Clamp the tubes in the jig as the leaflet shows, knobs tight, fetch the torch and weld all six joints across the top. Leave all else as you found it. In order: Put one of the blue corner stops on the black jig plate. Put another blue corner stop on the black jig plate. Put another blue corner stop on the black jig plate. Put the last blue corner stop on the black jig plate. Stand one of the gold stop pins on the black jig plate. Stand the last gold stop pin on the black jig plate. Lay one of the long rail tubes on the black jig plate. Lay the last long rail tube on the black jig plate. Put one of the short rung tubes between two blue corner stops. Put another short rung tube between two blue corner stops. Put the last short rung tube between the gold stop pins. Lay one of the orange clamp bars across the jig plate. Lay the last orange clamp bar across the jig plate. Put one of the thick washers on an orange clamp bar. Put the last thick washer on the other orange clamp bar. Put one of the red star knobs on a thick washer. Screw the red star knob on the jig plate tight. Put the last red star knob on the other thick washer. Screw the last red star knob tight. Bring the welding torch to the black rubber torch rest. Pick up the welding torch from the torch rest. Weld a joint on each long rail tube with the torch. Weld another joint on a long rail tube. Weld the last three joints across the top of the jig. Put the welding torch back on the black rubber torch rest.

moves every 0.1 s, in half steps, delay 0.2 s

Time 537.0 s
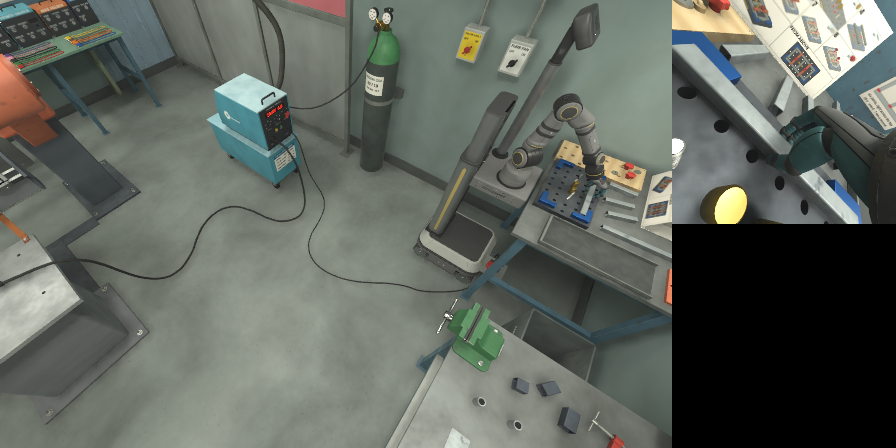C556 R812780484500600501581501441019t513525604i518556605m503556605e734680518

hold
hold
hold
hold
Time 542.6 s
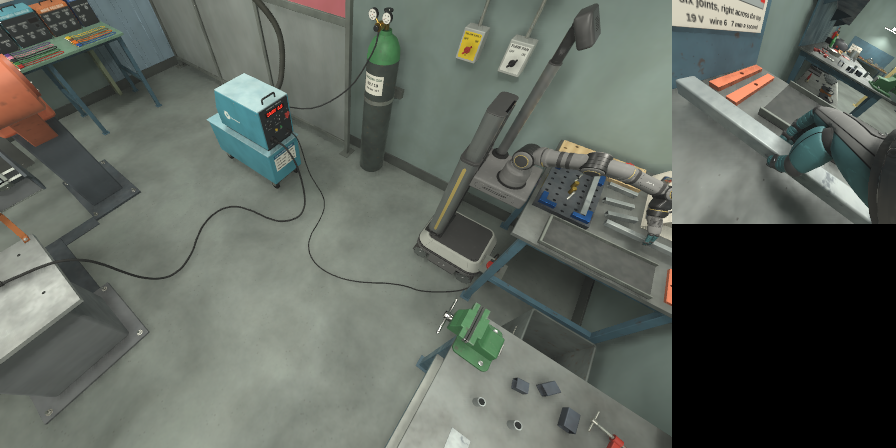C556 R837774414529594480444500417019t513523604i514555605m503555605e761710472

R350468553502412501500
R346476557501410503500
R353480556503414504500t502530486m501491496
R374484547501426503500e416444611
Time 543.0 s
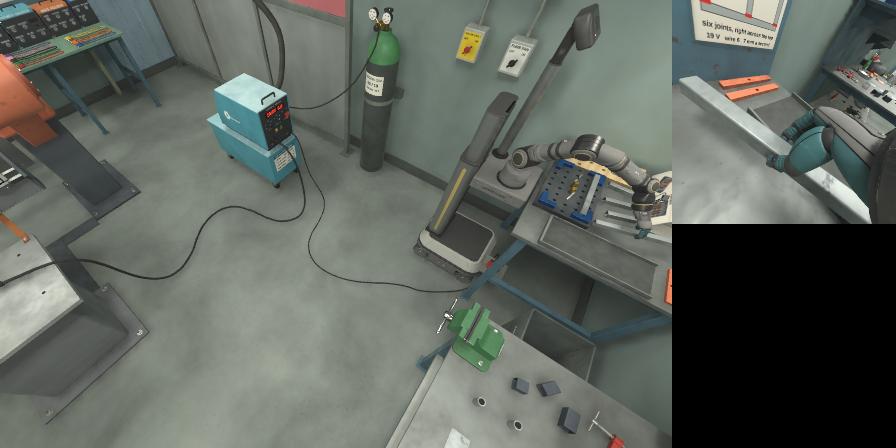C556 R818768420535593493481500402019t513523604i514555605m503554605e736690482

R395486534500436500500e425470575
R411488524498446499500
R415486522498448499500
R400478529498438499500e317556480
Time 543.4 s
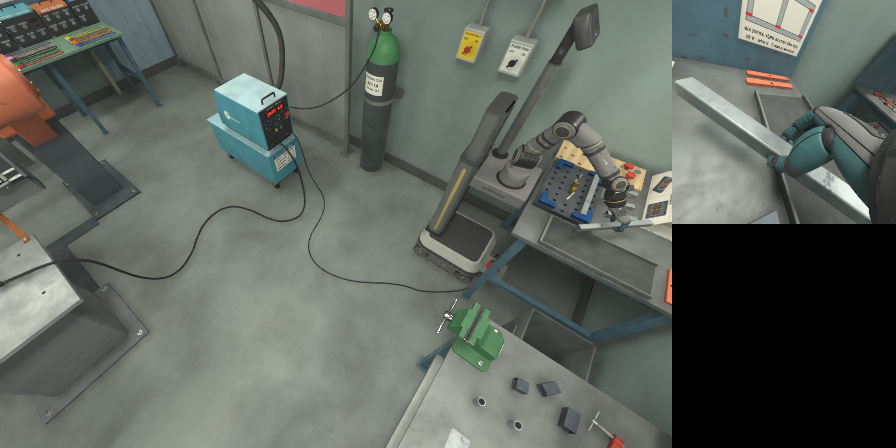C556 R798766429534594508521501402019t511523604i514555605m503555605e723683496

R380468537499424497500e278600481
R373464540499420497500e282628490
R381466538497424496500
R406474531499440497500
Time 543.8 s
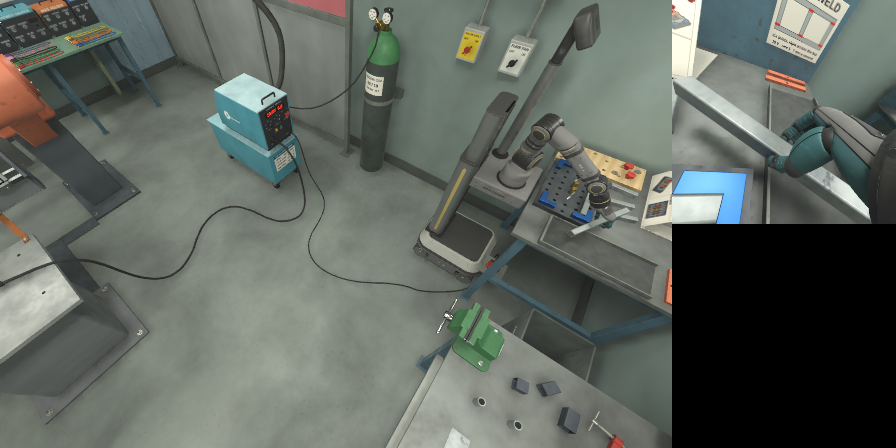C556 R785765433529594517546501411019t511524604i514555605m503555605e703689494

R431480522499454497500
R458488511501472498500
hold
R493494501
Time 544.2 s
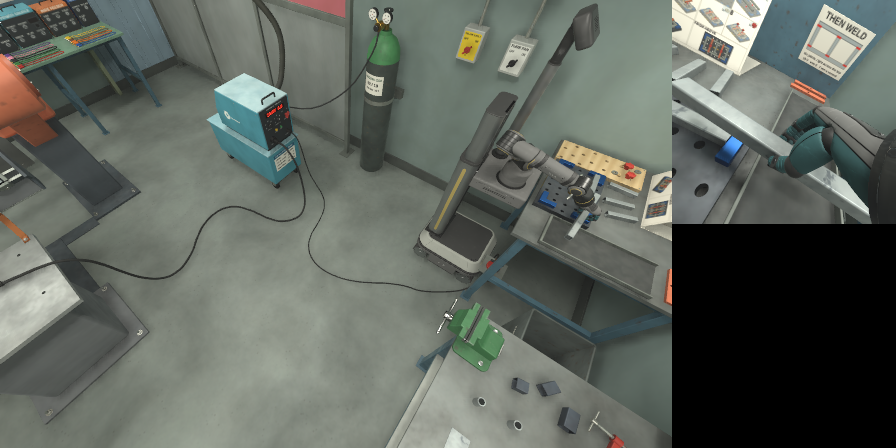C556 R767761440523594526575500434019t511523604i514555605m503555605e677709494

hold
hold
Rt503530487i502477490
hold
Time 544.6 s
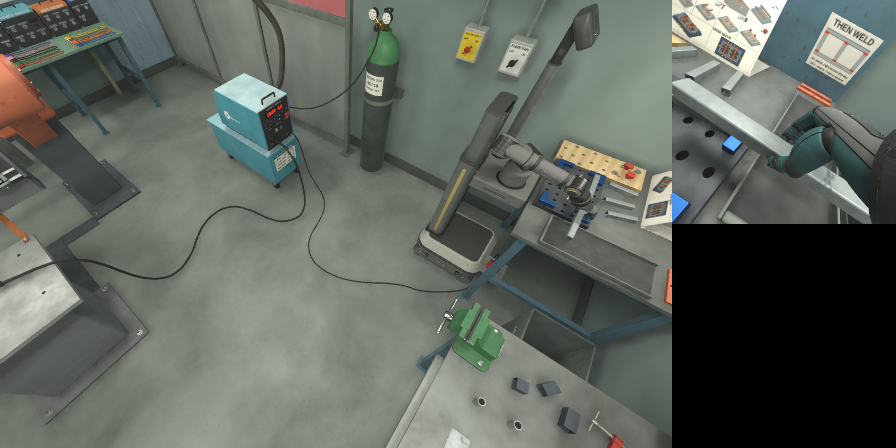C556 R766761440522594527578500438019t511523604i514555605m503555605e676710494

Ri500478491
Ri492487496m500489496
R503498499t512531487i491493497m499486494
Rt515531487i493491497
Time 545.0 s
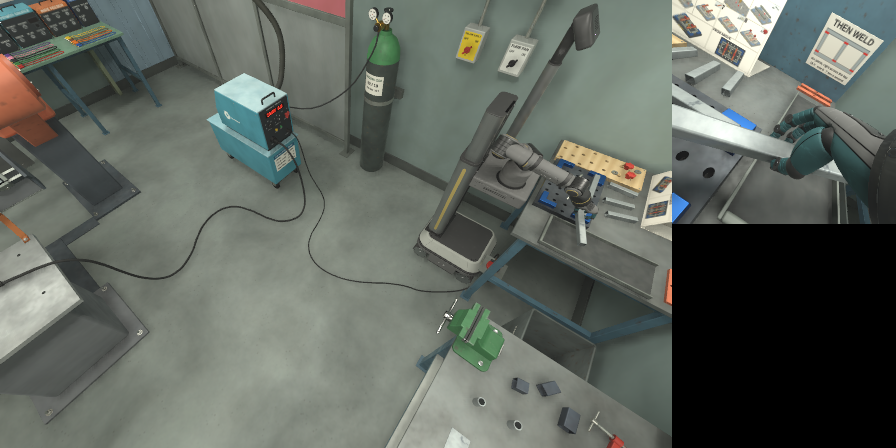C556 R766760440522594527578500438017t504523603i526548604m504557606e676710494

Rt515530487i496485493
Ri497480492m501487495
hold
Rt507530487i497478491m502489496
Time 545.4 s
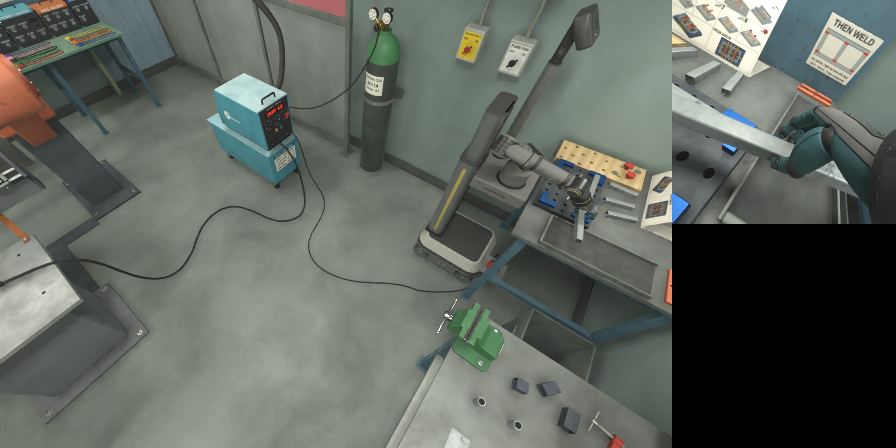C556 R766761440522594527578500438019t510524604i520555606m502556605e676710494

hold
B499502500
B496510500
B492521500
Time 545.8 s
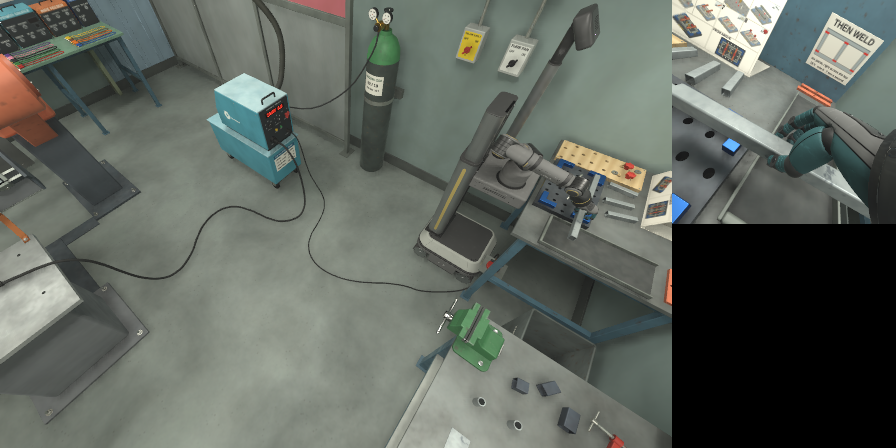C556 R766761440522594527578500438019t512524604i522555606m503556605e676710494

B487534500
B483544500
Rt508530487 B479553500
B476559500
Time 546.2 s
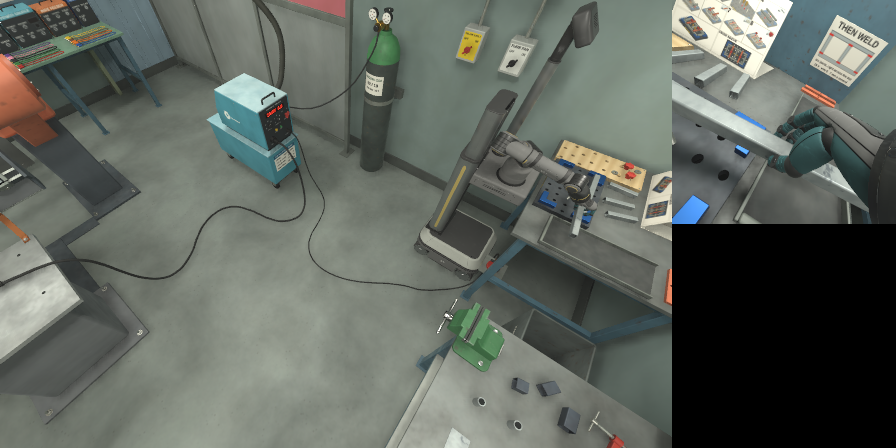C556 R769761450522594527578500438019t512524604i523554606m503556605e680710507

Rt508530486i494478490 B475563501
B475564501
B476562500
B477558500
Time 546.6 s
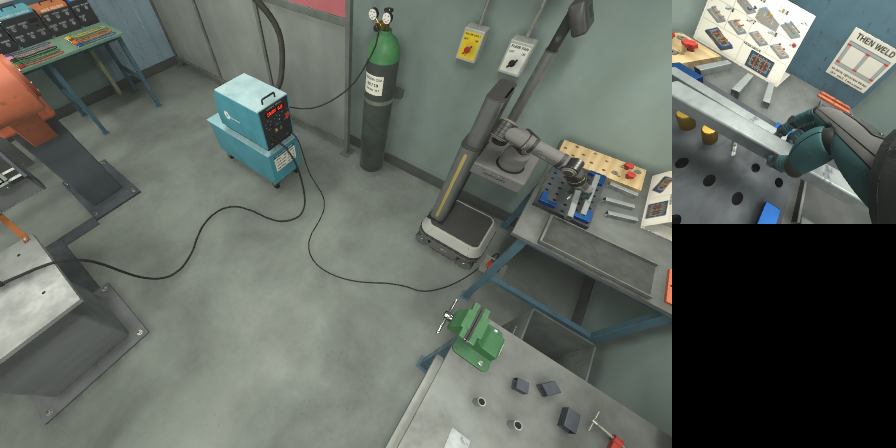C556 R777761475522594527578500438019t513523604i524554606m503555605e688710532

B480551500
B484541500
Rt508531486i492478490m500489495 B488530500
B493518500
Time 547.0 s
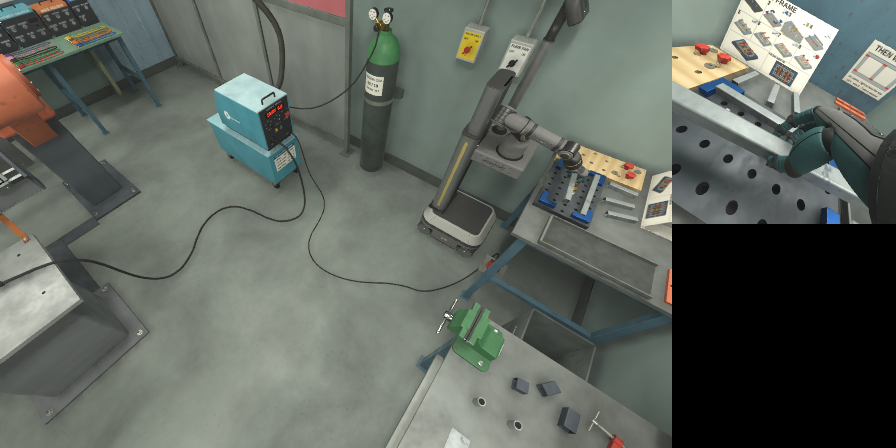C556 R784760498522594527578500438019t513523604i525553605m503555605e695710554

hold
Ri502478491m501492496
Rt502532486i504479492m501496498
Rt495530487i502477491
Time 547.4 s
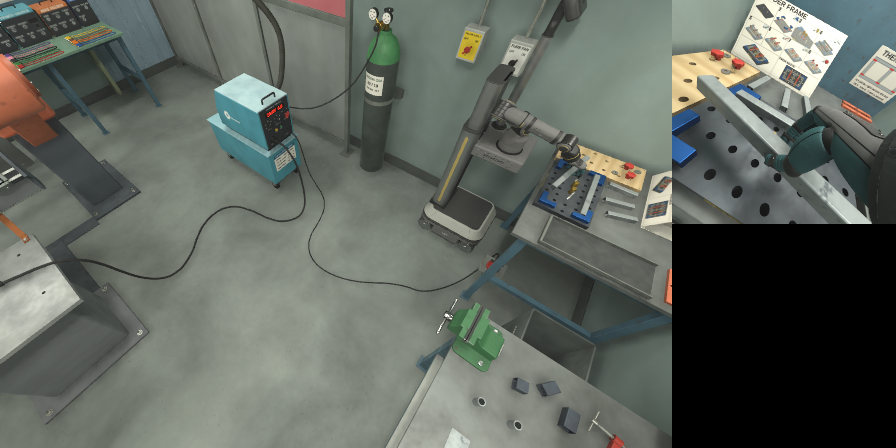C556 R786760505522594527578500438017t518523604i512554605m503551604e696710558

Ri495476489
Ri499476490m501492497
hold
hold
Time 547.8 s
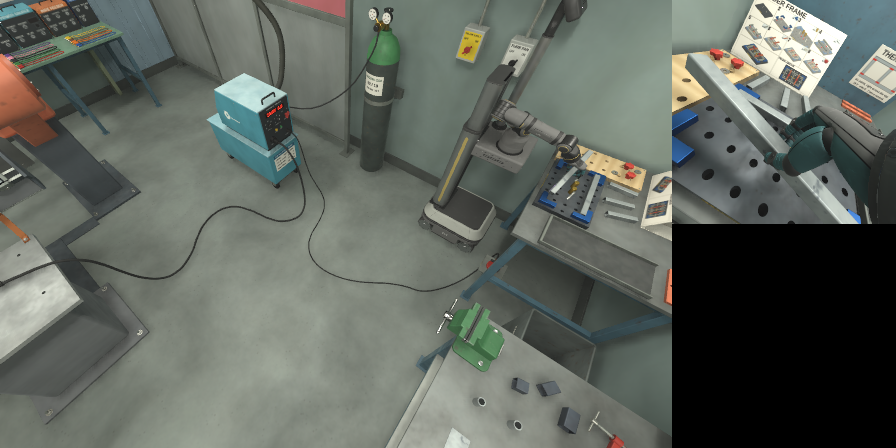C556 R786761504522594527578500438018t518524604i520555606m503554604e696710558

R503516499494492499500
R507534499488486500500t500530487
R509552500484482500500
R508558502484482500500t497530487
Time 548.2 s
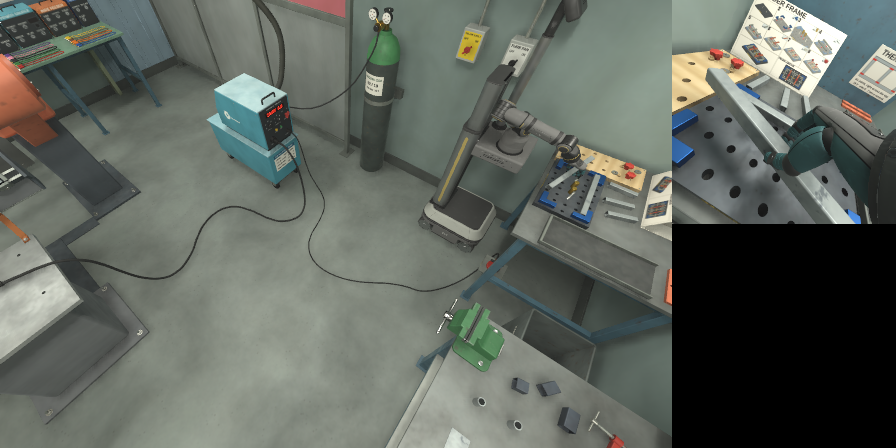C556 R786761504522594527579499438017t518524604i512555605m503553604e696711558

R506554501
R502544501493494501500
R499532502496502503500
R494524503497508501500
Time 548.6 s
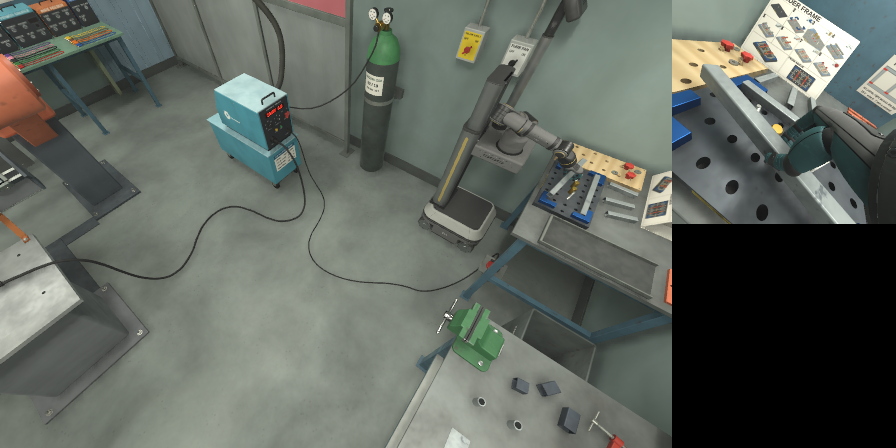C556 R787771504520596521584494446018t515523604i513555605m503554604e695714555

R489514503497514501500t500530486
R485508503500516500500
R485502503500518500500
R485502503500520500500
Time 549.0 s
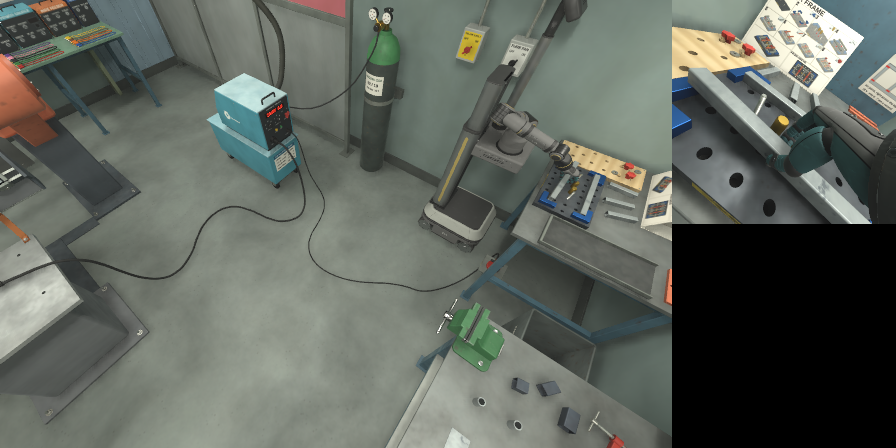C556 R786775505520596519583494444018t513523604i513555605m503554604e695713556

R482502499499516502500
R479504493499512502500
hold
R486502488
